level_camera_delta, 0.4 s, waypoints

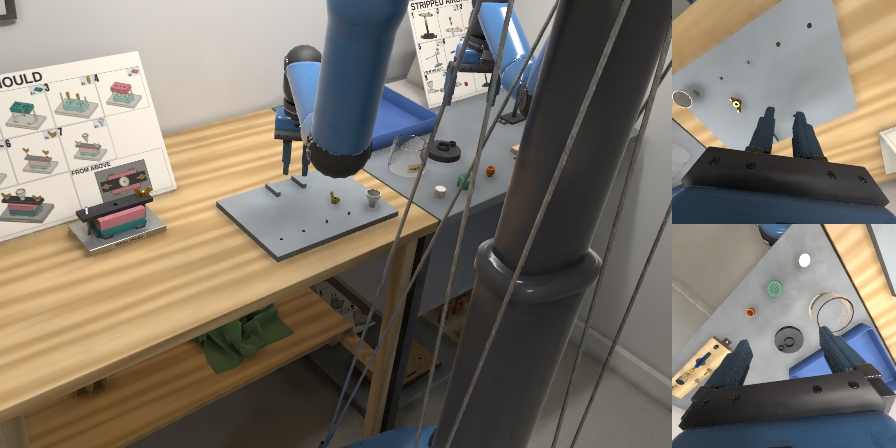R 369 646 1504, 0 100 0, -99 0 -16, 94. L -13 735 1280, -1 100 -1, -100 -1 -2, 28. Base. Camera 844, 5 56 83, 100 -10 0

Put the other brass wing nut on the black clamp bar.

R500500500 L584523527501442499500 B500500500
